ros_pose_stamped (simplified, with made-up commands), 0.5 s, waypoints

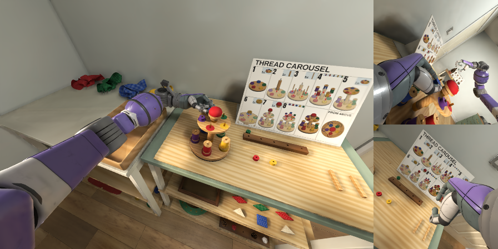R 534 -345 231, 0 0 -100, 99 17 0, 12, tips 17 28 106, 18 66 108, 6 43 74, -10 40 66. L 577 73 157, -62 -79 0, -79 62 1, 7, tips 15 -30 124, 16 -61 126, 7 -45 64, -11 -42 57. Base. Head 20 43. Camera 190 28 436, 69 24 -68, 33 -94 0
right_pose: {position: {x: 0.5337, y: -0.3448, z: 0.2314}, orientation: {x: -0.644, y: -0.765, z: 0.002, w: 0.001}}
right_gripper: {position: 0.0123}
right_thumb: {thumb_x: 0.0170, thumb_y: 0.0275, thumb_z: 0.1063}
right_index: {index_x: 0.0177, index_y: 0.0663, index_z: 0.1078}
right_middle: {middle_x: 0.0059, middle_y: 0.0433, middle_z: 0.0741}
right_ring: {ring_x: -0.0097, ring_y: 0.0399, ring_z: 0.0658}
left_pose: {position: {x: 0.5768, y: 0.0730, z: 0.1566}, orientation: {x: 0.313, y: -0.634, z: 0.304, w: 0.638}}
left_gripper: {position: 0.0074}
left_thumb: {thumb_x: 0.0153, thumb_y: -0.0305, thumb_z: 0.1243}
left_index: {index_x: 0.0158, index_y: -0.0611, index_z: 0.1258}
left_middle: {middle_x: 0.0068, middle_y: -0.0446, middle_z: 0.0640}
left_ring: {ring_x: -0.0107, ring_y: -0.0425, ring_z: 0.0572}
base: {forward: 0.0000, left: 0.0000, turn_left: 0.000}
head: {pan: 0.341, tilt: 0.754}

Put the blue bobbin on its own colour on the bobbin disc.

right_pose: {position: {x: 0.5337, y: -0.3449, z: 0.2314}, orientation: {x: -0.644, y: -0.765, z: 0.002, w: 0.001}}
right_gripper: {position: 0.0124}
right_thumb: {thumb_x: 0.0169, thumb_y: 0.0273, thumb_z: 0.1063}
right_index: {index_x: 0.0169, index_y: 0.0664, index_z: 0.1077}
right_middle: {middle_x: 0.0059, middle_y: 0.0434, middle_z: 0.0743}
right_ring: {ring_x: -0.0098, ring_y: 0.0399, ring_z: 0.0659}
left_pose: {position: {x: 0.5767, y: 0.0730, z: 0.1543}, orientation: {x: 0.313, y: -0.635, z: 0.304, w: 0.638}}
left_gripper: {position: 0.0077}
left_thumb: {thumb_x: 0.0153, thumb_y: -0.0295, thumb_z: 0.1243}
left_middle: {middle_x: 0.0067, middle_y: -0.0446, middle_z: 0.0639}
left_ring: {ring_x: -0.0107, ring_y: -0.0425, ring_z: 0.0571}
base: {forward: 0.0000, left: -0.0002, turn_left: 0.000}
